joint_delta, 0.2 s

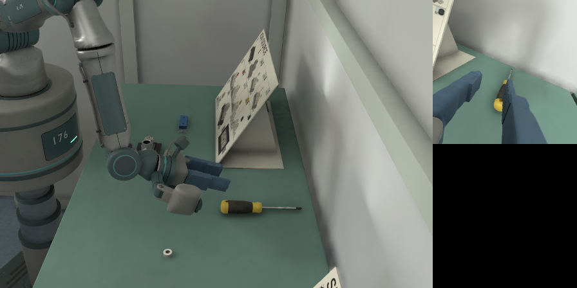R joints 21 58 107 116 61 15, 684 -38 905, 74 56 -38, 61 -80 0, 44. Torso joints 246. Camera 1051 -894 1601, -35 77 -53, 90 43 3

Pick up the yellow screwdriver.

R469527458597468501500
